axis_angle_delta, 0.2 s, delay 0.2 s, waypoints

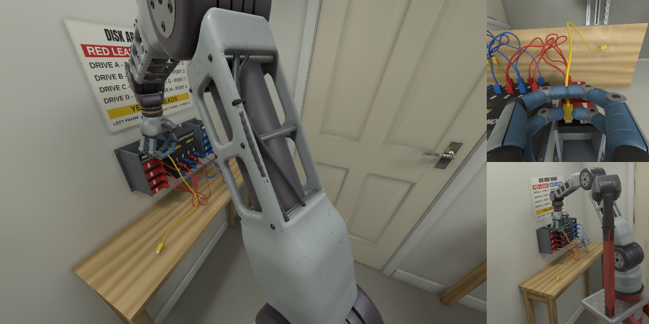R 875 0 1118, 7 1 -100, -39 92 -1, 0, tips 18 -6 130, 18 4 130, -18 13 130, -18 -13 130. Base. Camera 277 132 1414, 65 -56 -51, -65 -76 0

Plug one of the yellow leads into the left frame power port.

position: 0.4 0.2 0.0; rotation: 0.10 -0.97 0.21 0.1; thumb: 0.0 1.5 -1.2; index: 0.0 -2.4 -2.1; middle: 0.0 -2.5 -1.9; ring: 0.0 2.5 -1.9
base: 0.0 0.0 0.0
